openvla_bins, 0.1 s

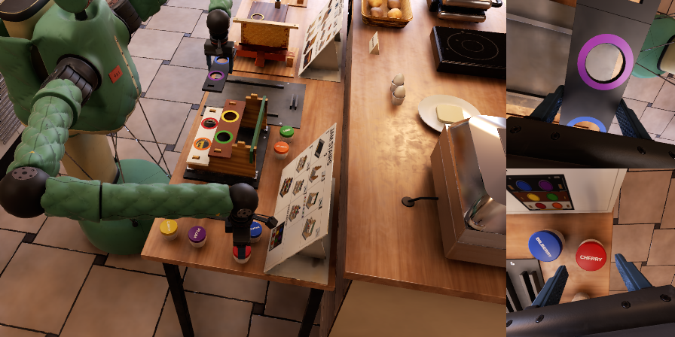R -34 219 1234, -2 66 75, 3 75 -66, 75. L -133 -405 1706, -2 66 75, -99 -14 10, 76. Base. Camera 1150, 2 -66 -75

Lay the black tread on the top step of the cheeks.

128 129 128 128 128 128 175 133 130 112 128 128 128 153 128 128 128
